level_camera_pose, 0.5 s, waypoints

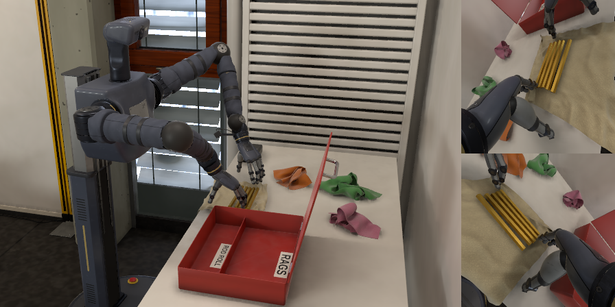R -11 907 1756, -11 99 -2, 99 11 1, 96, tips 15 -12 123, 21 106 124, 4 106 125, -13 107 121, -28 104 102. L 69 907 1993, 0 100 5, -53 -4 85, 96, tips 15 12 123, 21 -106 124, 4 -107 125, -13 -107 122, -28 -104 102. Base. Camera 1747, 0 38 93, 100 0 0
R497727689489599498599511501096t500500500i500500500m500500500r500500500l500500500 L517727748500600505447496585096t500500500i500500500m500500500r500500500l500500500 B500500500

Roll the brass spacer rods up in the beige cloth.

R491726691482598500598518491096t500500501i500500501 L508727749498600505424496565096i501500500l501500500
